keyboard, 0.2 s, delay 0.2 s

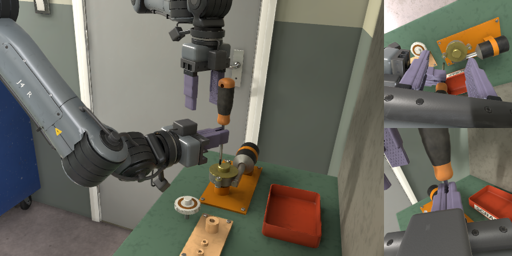R 73 288 634, 79 5 61, 61 0 -79, 5. L 35 232 692, 0 100 0, 79 0 61, 58. Base. Camera 461, 2 40 92, 100 -5 0

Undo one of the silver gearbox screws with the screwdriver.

R> x4 L> d15 s21 l1
